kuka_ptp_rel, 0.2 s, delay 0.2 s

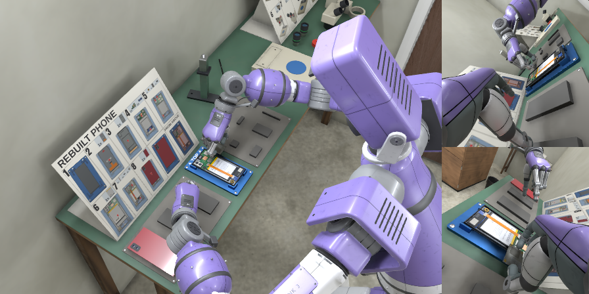R joints 82 23 -48 78 81 -80 -51, 546 -27 30, 0 3 -100, 1 100 3, 20, tips 17 22 107, 17 69 108, 6 44 68, -10 41 61. L joints 60 69 -47 109 112 -25 -68, 520 194 58, 47 -27 -84, -31 84 -44, 55, tips 15 1 125, 15 -94 126, 6 -44 74, -10 -40 66. Torso joints 408. Base. Camera 87 708 1159, 32 -52 -79, -85 -53 0

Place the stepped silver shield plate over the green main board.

R: PTP_REL {A1 0.47, A2 -1.78, A3 -0.42, A4 -2.25, A5 -0.58, A6 0.64, A7 -0.51}
R: GRIP(4.9)
L: PTP_REL {A1 0.02, A2 0.01, A3 -0.02, A4 0.04, A5 -0.05, A6 0.02, A7 0.06}
L: GRIP(55.3)
